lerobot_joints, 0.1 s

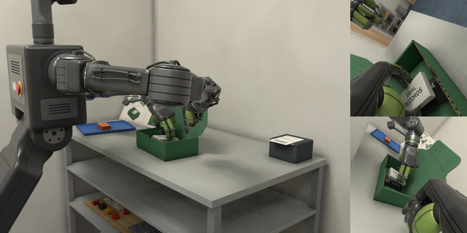R joints 88 73 -98 111 126 -40 -54, 431 -205 138, 9 26 -96, 33 90 28, 0, tips 21 44 80, 18 47 124, 6 43 74, -10 41 67, -22 39 60. L joints 62 33 -71 100 77 -55 -37, 478 9 65, 26 -6 -96, 2 100 -6, 48, tips 15 -15 124, 24 -79 126, 6 -76 125, -10 -43 56, -22 -42 51. Torso joints 433. Base. Camera -295 -1203 442, 55 81 -20, 83 -56 0
{"right_j1.pos": 87.6, "right_j2.pos": 73.2, "right_j3.pos": -97.5, "right_j4.pos": 111.2, "right_j5.pos": 126.4, "right_j6.pos": -39.9, "right_j7.pos": -53.6, "right_grip.pos": 0, "right_thumb_x.pos": 21.1, "right_thumb_y.pos": 44.2, "right_thumb_z.pos": 80.1, "right_index_x.pos": 17.7, "right_index_y.pos": 47.0, "right_index_z.pos": 124.3, "right_middle_x.pos": 5.9, "right_middle_y.pos": 43.5, "right_middle_z.pos": 74.1, "right_ring_x.pos": -9.8, "right_ring_y.pos": 40.7, "right_ring_z.pos": 66.5, "right_little_x.pos": -22.4, "right_little_y.pos": 39.1, "right_little_z.pos": 59.6, "left_j1.pos": 62.0, "left_j2.pos": 32.8, "left_j3.pos": -71.1, "left_j4.pos": 99.7, "left_j5.pos": 77.2, "left_j6.pos": -54.7, "left_j7.pos": -37.1, "left_grip.pos": 50, "left_thumb_x.pos": 14.9, "left_thumb_y.pos": -14.6, "left_thumb_z.pos": 124.4, "left_index_x.pos": 24.1, "left_index_y.pos": -78.9, "left_index_z.pos": 125.8, "left_middle_x.pos": 6.4, "left_middle_y.pos": -75.9, "left_middle_z.pos": 125.2, "left_ring_x.pos": -10.0, "left_ring_y.pos": -43.0, "left_ring_z.pos": 55.8, "left_little_x.pos": -21.9, "left_little_y.pos": -42.0, "left_little_z.pos": 50.8, "t1.pos": 433.4, "forward.pos": 0.0, "left.pos": 0.0, "turn_left.pos": 0.0}

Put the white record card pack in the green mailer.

{"right_j1.pos": 87.5, "right_j2.pos": 73.3, "right_j3.pos": -97.5, "right_j4.pos": 111.1, "right_j5.pos": 126.5, "right_j6.pos": -39.9, "right_j7.pos": -53.7, "right_grip.pos": 0, "right_thumb_x.pos": 21.1, "right_thumb_y.pos": 44.4, "right_thumb_z.pos": 80.2, "right_index_x.pos": 17.5, "right_index_y.pos": 47.3, "right_index_z.pos": 124.5, "right_middle_x.pos": 5.9, "right_middle_y.pos": 43.5, "right_middle_z.pos": 74.1, "right_ring_x.pos": -10.0, "right_ring_y.pos": 40.2, "right_ring_z.pos": 66.8, "right_little_x.pos": -22.4, "right_little_y.pos": 38.8, "right_little_z.pos": 60.1, "left_j1.pos": 59.6, "left_j2.pos": 32.7, "left_j3.pos": -71.6, "left_j4.pos": 98.3, "left_j5.pos": 76.4, "left_j6.pos": -52.3, "left_j7.pos": -39.2, "left_grip.pos": 34, "left_thumb_x.pos": 16.0, "left_thumb_y.pos": -36.7, "left_thumb_z.pos": 120.4, "left_index_x.pos": 22.4, "left_index_y.pos": -65.3, "left_index_z.pos": 123.8, "left_middle_x.pos": 6.1, "left_middle_y.pos": -66.7, "left_middle_z.pos": 123.0, "left_ring_x.pos": -9.9, "left_ring_y.pos": -42.6, "left_ring_z.pos": 55.8, "left_little_x.pos": -21.5, "left_little_y.pos": -41.9, "left_little_z.pos": 51.0, "t1.pos": 433.4, "forward.pos": 0.1, "left.pos": 0.0, "turn_left.pos": 0.0}
